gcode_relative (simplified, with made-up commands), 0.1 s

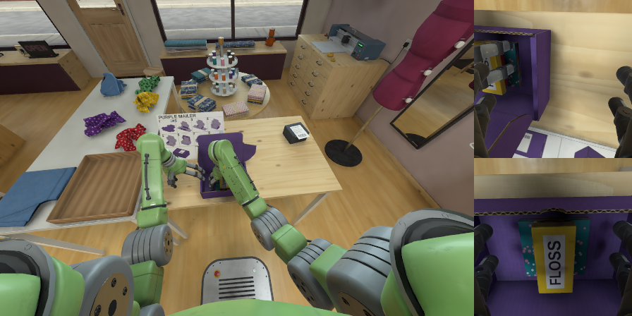R 489 29 74, 1 0 -100, -5 100 0, 120, tips 19 -68 147, 18 68 147, -18 70 147, -18 -70 147. L 488 191 136, 1 -27 -96, -4 96 -27, 126, tips 19 71 147, 18 -71 147, -18 -71 147, -18 71 147. Base. Camera 109 -4 773, 61 -4 -79, -7 -100 0

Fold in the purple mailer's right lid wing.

T1 G91 G1 X1.4 Y-14.5 Z10.9 A0.8 B0.0 C0.0 S124.1
T2 G91 G1 X-0.2 Y-1.8 Z-0.4 A0.2 B0.0 C0.0 S126.1
